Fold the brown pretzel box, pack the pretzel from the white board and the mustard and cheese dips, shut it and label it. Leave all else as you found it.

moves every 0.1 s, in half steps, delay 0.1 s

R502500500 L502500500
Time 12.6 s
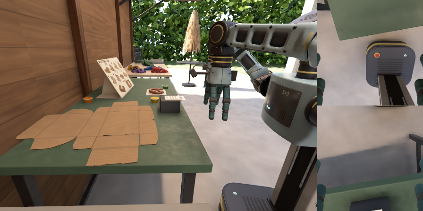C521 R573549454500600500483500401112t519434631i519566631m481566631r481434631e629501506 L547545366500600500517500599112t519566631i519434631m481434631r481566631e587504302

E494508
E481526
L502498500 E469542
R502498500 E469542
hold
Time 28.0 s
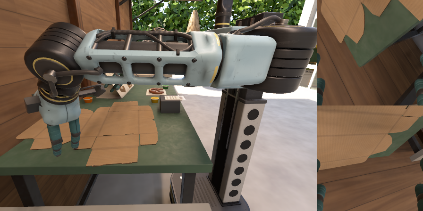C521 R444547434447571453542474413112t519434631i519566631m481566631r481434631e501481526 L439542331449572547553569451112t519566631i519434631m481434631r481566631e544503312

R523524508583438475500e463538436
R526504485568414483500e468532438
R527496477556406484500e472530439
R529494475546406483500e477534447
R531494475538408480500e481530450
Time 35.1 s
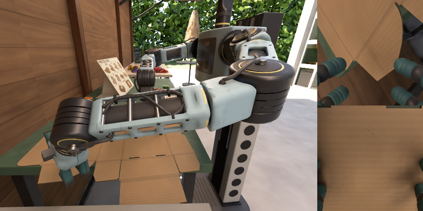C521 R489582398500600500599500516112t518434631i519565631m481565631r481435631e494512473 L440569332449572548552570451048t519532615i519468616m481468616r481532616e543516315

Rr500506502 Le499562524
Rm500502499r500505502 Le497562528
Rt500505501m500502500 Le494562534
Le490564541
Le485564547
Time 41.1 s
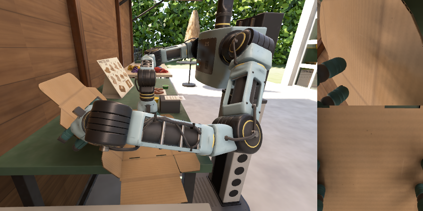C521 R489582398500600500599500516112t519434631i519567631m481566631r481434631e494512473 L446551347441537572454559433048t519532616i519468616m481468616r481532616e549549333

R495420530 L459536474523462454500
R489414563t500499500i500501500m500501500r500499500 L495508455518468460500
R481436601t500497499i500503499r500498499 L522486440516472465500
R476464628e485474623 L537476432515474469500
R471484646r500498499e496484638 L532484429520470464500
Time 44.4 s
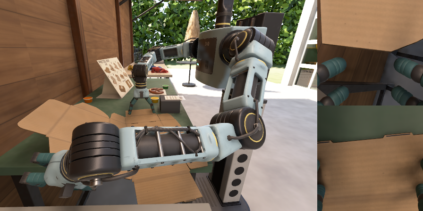C521 R478582448500600500599500515112t519434631i519567631m481567631r481434631e497509520 L443572320438566543579552533048t519532616i519468616m481468616r481532616e546544330

Ri500498501m500496502r500502501 L494490538500506504500
L511462533501514506500
L523446533503526508500
Rt500502500 L529440531503534510500
L533440530503540512500
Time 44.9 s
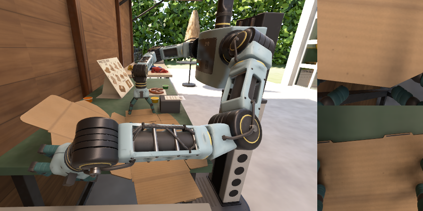C521 R478582448500600500599500515112t519434631i519566631m481567631r481434631e497509520 L443570327439564547579554529048t519532616i519468616m481468616r481532616e546545331

L535442526501544514500
Rm500495501 L538446524498548518500
L534454520496546518500
L525470515497534514500
hold
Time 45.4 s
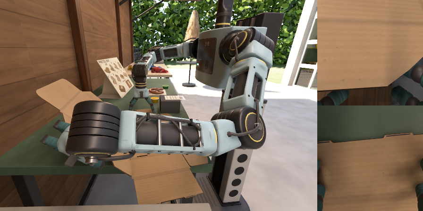C521 R478582448500600500599500515112t519434631i519566631m481567631r481434631e497509520 L450558332450558564578563504048t519532616i519468616m481468616r481532616e546542328

hold
Ri500497501m500495502r500503502
Rt499502502
hold
hold
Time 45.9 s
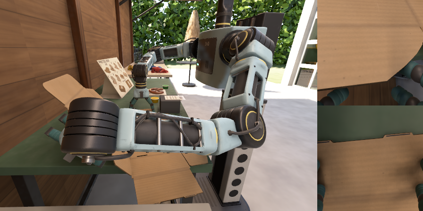C521 R478582448500600500599500515112t519434631i519566631m481566631r481433631e497509520 L452557332452557567576565500048t519532616i519468616m481468616r481532616e546542328

Rr500503501
Rm500495502
hold
Rt500502500r500503501
hold
L503494508496506504500t500508509i500489513m500490512r500510512
L512480515484524516500t500521515i500472517m500476516r500523515
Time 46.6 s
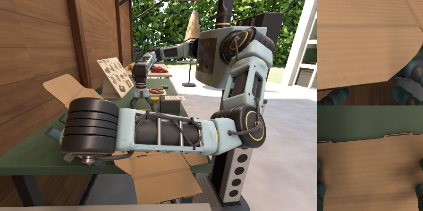C521 R478582448500600500599500515112t518434631i519566631m481566631r481434631e497509520 L452557332452557567576565499048t519532616i519468616m481468616r481533616e546542328

Rt500502501 L526468523473544531500t500531514i500465514m500471514r500529514
Rm500494503r500504501 L533470526463560548500i500478507
L537468526456566556500i500489501m500485501r500515501
Rt500503501 L535464530444568550500t500506500
L534460536439564544500i500501501
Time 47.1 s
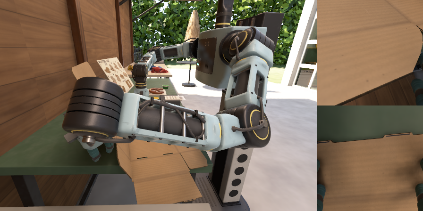C521 R478582448500600500599500515112t519434631i519566631m481567631r481434631e497509520 L457551336459560569552577464112t519564632i519433632m481437631r481563631e547541326

L538468536446562537500r500502500
L547482535458558532500
Rm500493502 L556492526469552525500i500501500
L558498522474550521500
L554500522471562525500i500501499e529480475
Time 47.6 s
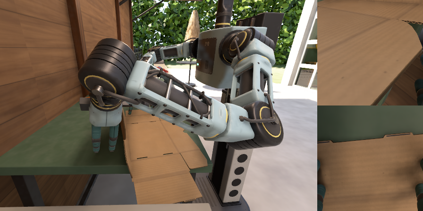C521 R478582448500600500599500515112t519434631i519566631m481566631r481434631e497509520 L466547342469572562512567427112t519567632i519434633m481434631r481566631e550539323

L544504523469568527500e517468472
L536508524468562517500i500501498e509458469
Ri500497501 L529508529470542501500e497460476
L520500540468518479500i500500499e474456483
L513492552466496462500e451450491
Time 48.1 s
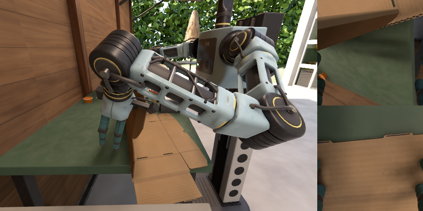C521 R478582448500600500599500515112t519434631i519566631m481566631r481434631e497509520 L474548346484582555476550417112t519567632i519435631m481434631r481566631e554533318

L508484559465484454500e432448501
L506482561463478450500i500498499e420448512
Rr500504502 L506480561461476450500e413452523
Rm500493502 L504480561461476450500i500498499e408450533
Ri500496502 L501482562461476450500i500498500e408436537
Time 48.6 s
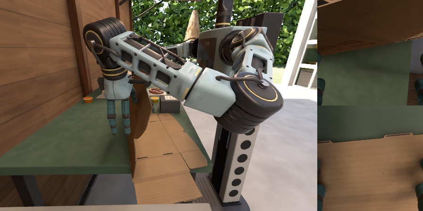C521 R478582448500600500599500515112t519434631i519566631m481566631r481434631e497509520 L476546357508594533499533406112t519567632i519435631m481434631r481566631e541524318

L501482564461476450500i500498500e414418537
L503482563459476449500i500498500e417400542
Rt499503501 L508496553462478460500e436402535
Rm500493503 L516530536471484487500i500499500e477428508
L522564520480490514500e518470480
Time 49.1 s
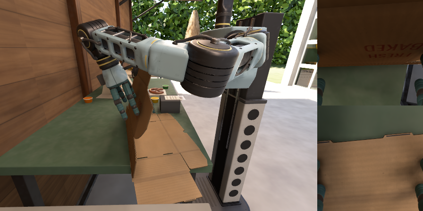C521 R478582448500600500599500515112t518434631i519566631m481566631r481434631e497509520 L477544369535593511521504402112t519567632i519433630m481434631r481566631e524508326

L525588509486496533500e542500462
L522596504490500541500i500502501
L514602503491500545500t500499499
Rt500503501 L510596505491502543500
L514578505494502534500i500503501
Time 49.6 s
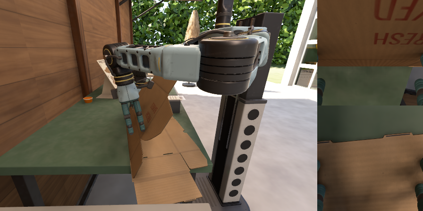C521 R478582448500600500599500515112t518434631i519566631m481566631r481434631e497509520 L480561370514599503524499403112t519566631i519432630m481434631r481566631e530506320

L517558506496502524500i500503502
L519542506
Rr500505502 L519534506i500504502
L517530506t500500501
L519534506498502502500i500505502
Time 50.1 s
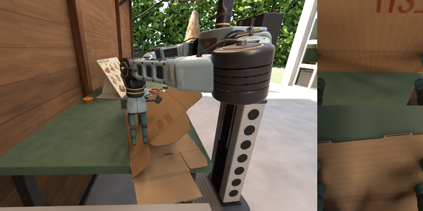C521 R478582448500600500599500515112t518434631i519566631m481566631r481434631e497509520 L483570371501600501524501403112t518567630i519431630m481434631r481566631e536509317

R502514502500502500500r500505501 L518534504i500507502
L518536504t501498501i500507502
Rt501502502i500496501 L518536504t502497501i500508503
Li500509503
Rr500504502 Lt503496502i500509504
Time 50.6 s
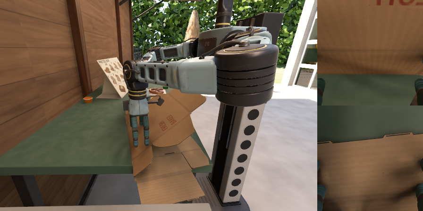C521 R478582448500600500599500516112t518434631i519566631m481566631r481434631e497509520 L484571371500600502524502403112t517569630i519430629m481434631r481566631e537510316

R500514502 Lt503495502i500511504
Rt501503501 Li500512505
Lt503494502i500513505
Lt503494502i500514505
Ri500496502 Li500515506
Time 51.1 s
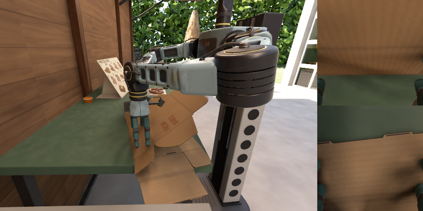C521 R478582448499600500599501516112t518434632i519566631m481566631r481435631e497509520 L484572372500600502524502403112t518568630i519429629m481434631r481566631e537510316

Rt501503500r500503501 Lt503493503i500516506
Li500517506
Lt503492503i500518507
Li500519507
Ri500495502r500502501 Lt503491503i500520507
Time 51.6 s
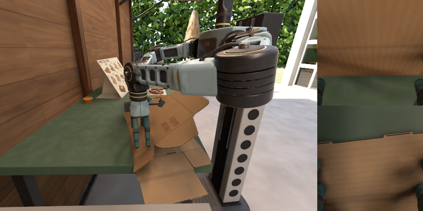C521 R478582448500600500599500516112t519434631i519567631m481566631r481435631e497509520 L484573372500600502523502403112t518568630i519429629m481434631r481566631e537510316

Rt501502501 Li500521507
Lt503491503i500522507
Lt503490504i500523507
Li500524507
Rm500493502 Lt502489504i500525507
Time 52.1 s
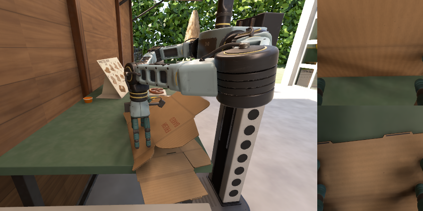C521 R478582448500600500599500516112t519434631i519566631m481566631r481434631e497509520 L484573372500600502523502403112t519568630i519429629m481434631r481566631e537511316

Li500526507
Li500526507
Lt502488504i500527507
Rr500502501 Li500527507
Lt502488504i500528507
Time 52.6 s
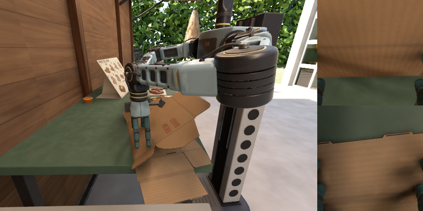C521 R478582448500600500599500516112t519434631i519566631m481566631r481434631e497509520 L485573372500600501523501403112t519567631i519431630m481434631r481566631e537511316

Rt500502502 Li500528507
Lt501488504i500529507
Rt500503502 Lt501488503
Lt501488503i500529506
Rm500494503
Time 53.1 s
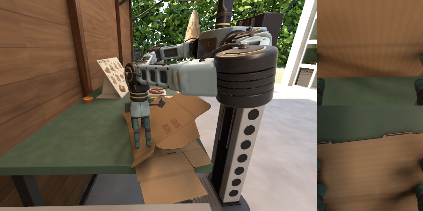C521 R478582448500600500599500516112t518434632i519566631m481566631r481434631e497509520 L485573372500600501523501403112t519565631i519433631m481434631r481566631e537511316

Rt501503501
Lt501491503
Rt501503500m500494502 Li500527506
Lt501492503
Rr500501501 Li500526506
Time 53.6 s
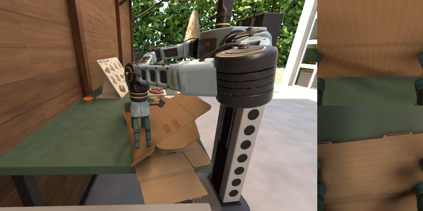C521 R478582448500600500599500516112t519434631i519566631m481566631r481434631e497509520 L485573372500600501524501403112t519564632i519435631m481434631r481566631e537511316

Lt501493502
Ri500495501 Li500525506
hold
Rr500501500 Lt501494502
Rt500502501 Li500524506
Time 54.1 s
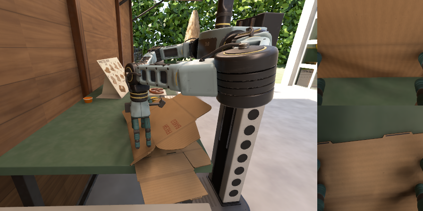C521 R478582448500600499599500516112t519434631i519566631m481566631r481434632e497509520 L485573372500600502524502403112t519564632i519435632m481434631r481566631e537511316

Ri500495502 Lt501495502
hold
Lt500495502i500523505
Lt500496502
Li500522505
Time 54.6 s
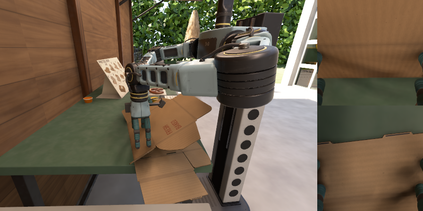C521 R478582448500600499599500516112t519434631i519566631m481566631r481434631e497509520 L485573372500600502524502403112t519564632i519436632m481434631r481566631e537511316

Rr500502500
Lt500497501i500521504
L500508496
Rt500503502i500495503 L483480492496502496500i500520504
L467446488499502488500
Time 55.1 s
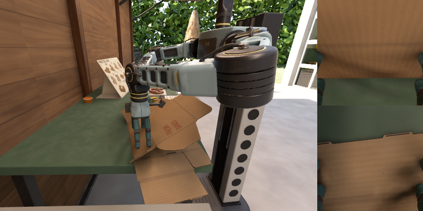C521 R478582448500600500599500516112t519434631i519566631m481566631r481434630e497509520 L485573372500600502524502403110t519564632i519437632m481434631r481566631e537511316

L465410490503502474500t500501499i500515503
Ri500495502r500501501 L474388495506502460500t500503498i500505501
L480378498509502451500t500504498i500487497
L478378498511502449500i500482496e439462546
Rt500503501r500501501 L475396487516504463500i500482496e458460532
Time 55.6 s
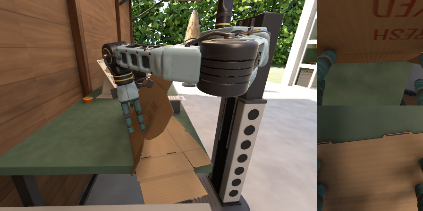C521 R478582448500600500599500516112t518434632i519566632m481566631r481434631e497509520 L480556370521598505524500403100t519565631i519449635m481434631r481566631e530507320

Rm500495502 L476422475520506484500i500489497e487464509
Rt500502500 L480458458525510509500
L486488442529512529500
Ri500495501 L487508434532514544500
L489516430533514550500
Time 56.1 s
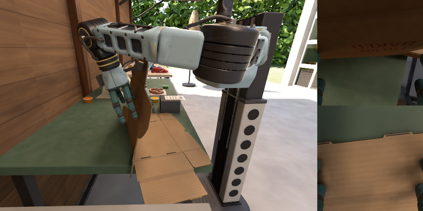C521 R478582448500600500599500516112t518434631i519566631m481566631r481434631e497509520 L476544363525595519518515403112t519566631i519434631m481434631r481566631e529502321

L489518429535512552500
L489520429535512554500
Rm500494502 L489522429535512554500
Ri500495502 L487522430533512554500
Rt501502501 L477520433531508551500
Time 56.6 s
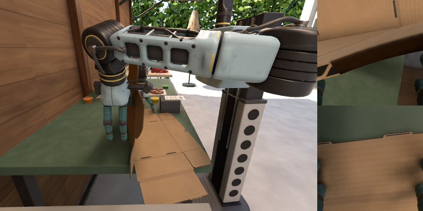C521 R478582448500600500599500516112t518434631i519566631m481566631r481434631e497509520 L473548350494591541499541409112t519566631i519434631m481434631r481566631e548504310

L462518438527502549500
L438518437522490542500
L420520437517480534500
L410528434513472528500
L415534429510470521500
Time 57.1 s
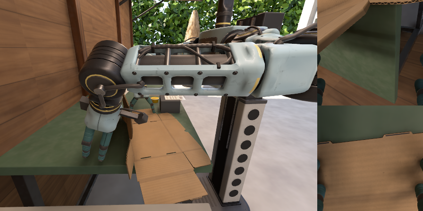C521 R478582448500600500599500516112t519434631i519566631m481566631r481434631e497509520 L461552336465576554488554417112t519566631i519434631m481434631r481566631e556506308

Rt500502501 L437518413501476508500
L463492396488484495500
L482470385481490486500
L496458385476494479500
L515450395474496477500
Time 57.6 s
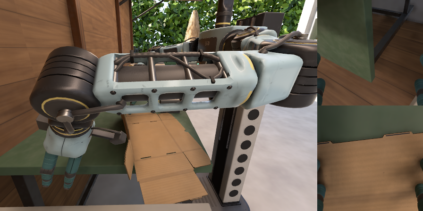C521 R478582448500600500599500516112t519434631i519566631m481566631r481434631e497509520 L453552318459578547496550414112t519566631i519434631m481434631r481566631e550507310

L539444412472498475500
Ri500495503r500501500 L578434448472498475500
L612426484472498475500
Rt500502501 L639422515472498475500
L647424538472498475500
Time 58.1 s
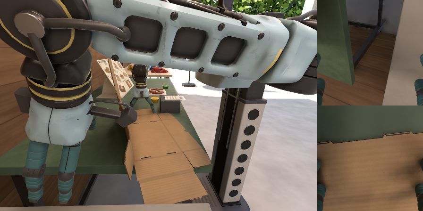C521 R478582448500600500599500516112t519434631i519566631m481566631r481434631e497509520 L465540304471590532504534406112t519566631i519434631m481434631r481566631e551502309

L631434574476498475500
L609448612478500478500
L583462644482500478500
Ri500495501 L565472662484500480500
L554478671484500480500
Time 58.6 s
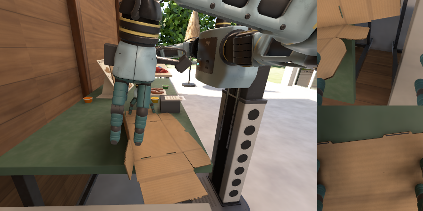C521 R478582448500600500599500516112t519434631i519566632m481566631r481434631e497509520 L488529322484597516509518402112t519566631i519434631m481434631r481566631e569497306

Rm500495502r500501501e500508500 L550480674486500482500e445496504
Ri500495501 L550480674486500482500e423492510
Rt500503500 L550480674486500484500e402490518
L550480674484500484500e378482531
L547482666486500484500
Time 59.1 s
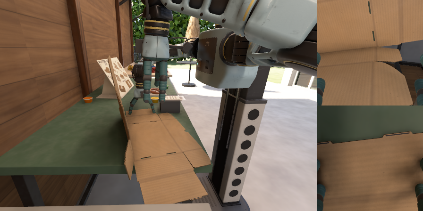C521 R478582448500600500599500515112t519434631i519566631m481566631r481434631e497509520 L497525355494600506510506401112t519566631i519434631m481434631r481566631e559496307

L536488620489500489500
L521494569
L511498529
Ri500495502
Rt500502502
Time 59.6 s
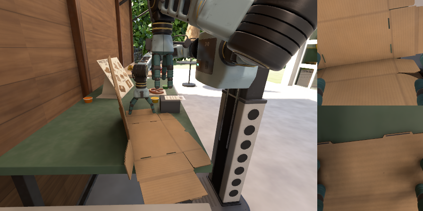C521 R478582448500600500599500515112t519434630i519566631m481566631r481434631e497509520 L503524373500600500510500401112t519566631i519434631m481434631r481566631e542494313

hold
R500514498
R504514484500496500500 L505502511
R507512469500490500500r500502500 L512504519
R515512457500484500500i500495503 L517506526
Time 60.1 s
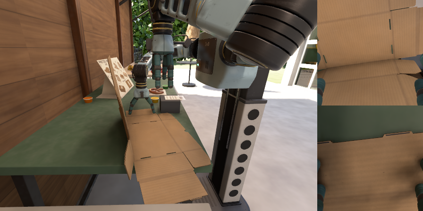C521 R478582448499600500599501516112t519434631i519566631m481566631r481434631e497509520 L503524375500600500510500401112t519566631i519434631m481434631r481566631e541493313

R521512456500480500500t499503501 L521508528
R524512458500480500500e488502465 L521508528
R528512465500480500500r500503501 L523508529
R527512469498480500500t498503501 L523508531
R527514471498478500500i500496501r500503502 L521506528
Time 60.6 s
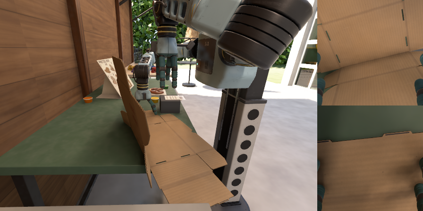C521 R481582440500600501596500528112t519434631i519565632m481565632r481433630e494509513 L507525380500600500510500401112t519566631i519434631m481434631r481566631e539493314

R527514473498480500500 L516504520
R525508476498482500500m500497501 L509502511
R520480482498486500500r500504502
R513448489
R507418495i500498500m500499500
